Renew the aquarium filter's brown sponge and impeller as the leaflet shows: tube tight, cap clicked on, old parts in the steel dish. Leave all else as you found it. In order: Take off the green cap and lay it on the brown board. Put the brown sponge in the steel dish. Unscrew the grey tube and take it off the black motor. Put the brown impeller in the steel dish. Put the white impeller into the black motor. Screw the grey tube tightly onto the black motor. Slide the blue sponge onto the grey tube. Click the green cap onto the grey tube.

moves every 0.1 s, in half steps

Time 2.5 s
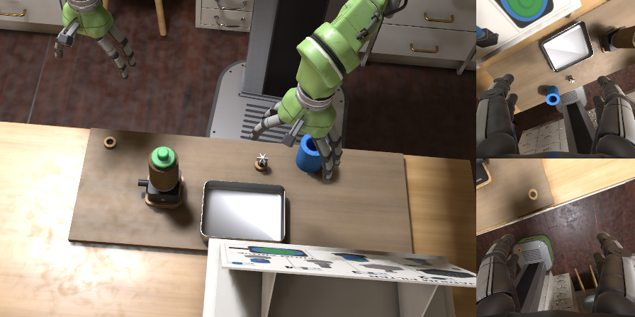C558 R446762470503600494406505534126t518426647i518574647m482574647r482426647e494725527 L545740406496600499413497550126t518574647i518426647m482426647r482574647e581703473

R503498501 L504498502t500499500i500501500m500501500r500499500
L516502492494496494500t500498501i500503501m500503501r500497501
L535510476484488486500t500489504i500517505m500517505r500483505e502508503
R502498503 L548514463477482482500t500498500i500502500m500502500r500498500e503514508
L551512456473482479500t500498499i500502499m500502499r500498499e503518508
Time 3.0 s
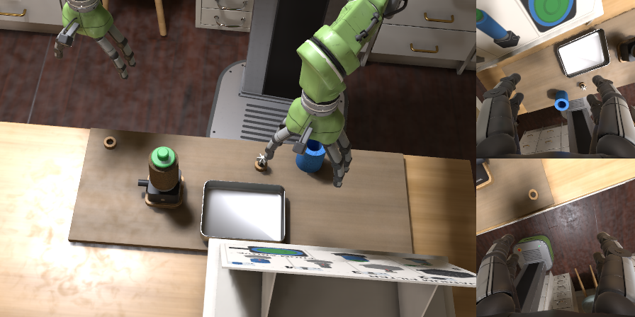C558 R446762470503600494406505534126t518426647i518574647m482574647r482426647e494725527 L552743400506599487410511541117t518568648i518435649m482435649r482565649e581704474

L550510455471482480500i500497497m500497497r500503497
L547506454469482481500t500498499i500501498m500501498r500499498
L544502453469482481500t500496499i500503499m500503499r500497499
L544498453468484482500t500494500i500504500m500504500r500496500
L541494456466486484500i500505500m500505500r500495500
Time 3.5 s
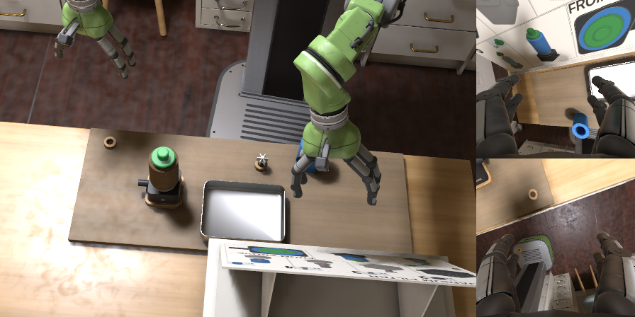C558 R446762470503600494406505534126t518426647i518574647m482574647r482426647e494725527 L564743387525590465408534521112t518564647i518436647m482436647r482564647e581711474

L538490455464486485500t500496500i500505500m500505500r500494500
L536484456464488487500t500492500i500505500m500505500
L533482455464490487500t500491500i500505500m500505500r500495500
L530478458463490490500t500492500i500505500m500505500r500495500
L524474459461492491500t500494500i500505500m500505500r500494500
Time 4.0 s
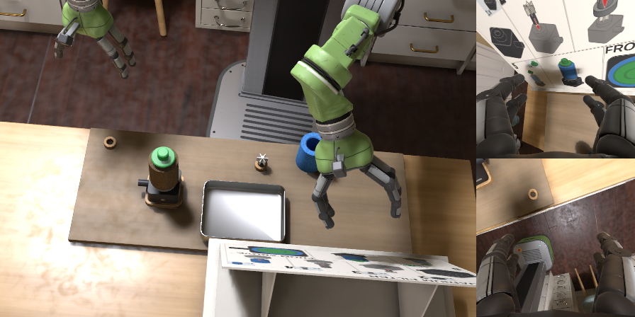C558 R446762470503600494406505534126t518426647i518574647m482574647r482426647e494725527 L572739374539572442411546499094t518553647i518444647m482444647r482556647e581718475

L520472461460494492500t500494500i500505500m500505500r500495500
L515470464460496492500t500495500i500505500m500505500r500495500
L512466466461498494500i500505500m500505500r500495500
L506464468462502496500t500502500i500505500m500505500r500495500
L502464470460504497500t500501500i500504500m500504500r500496500
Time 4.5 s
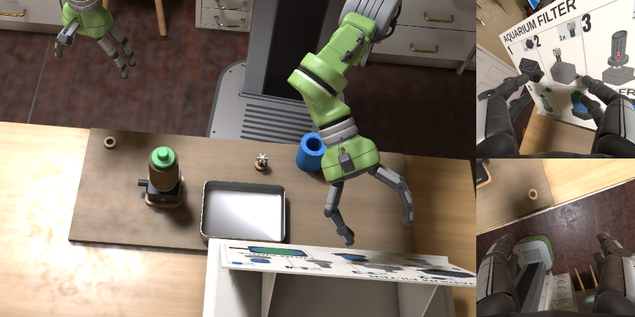C558 R446762470503600494406505534126t518426647i518574647m482574647r482426647e494725527 L575730364543547423414547481083t518549647i518451647m482450647r482549646e582725477

L497464473460506497500t500499500i500503500m500503500
L490460476460508499500t500497500i500507500m500507500r500493500
L483460480462512500500t500488500i500520499m500520499r500480499
L478462483463514502500t500499500i500499500m500499500r500501500
L475464487463516502500i500495500m500495500
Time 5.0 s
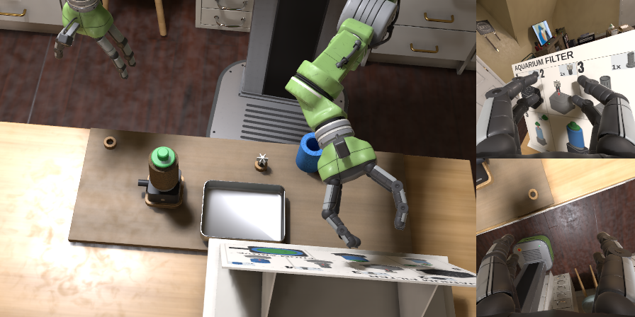C558 R446762470503600494406505534126t518426647i518574647m482574647r482426647e494725527 L570719357536518408412539474066t518543647i518461647m482461647r482539647e583732479

L469464491464520503500r500511500
L464468495468522501500
L457470499469524503500
L453474504472528504500
L450478508474530504500
